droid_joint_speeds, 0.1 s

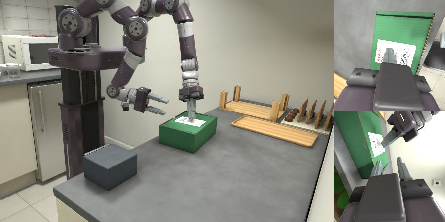R joints -30 52 67 88 15 -104 -80, 407 -51 138, 94 26 -20, 20 1 98, 44. L joints -14 53 24 90 -60 -22 -17, 511 6 105, 33 -41 -85, -94 -3 -35, 0. Torso joints 875. Base. Camera 921 -887 443, -49 82 -31, 85 53 5

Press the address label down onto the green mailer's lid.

[1.10, -0.91, 0.79, 0.10, -1.12, -0.02, -0.55, 0.37, 0.00, -0.01, 0.32, -0.30, 0.02, 0.00, -0.03, 0.99, 0.038, 0.000, 0.000, 0.00]
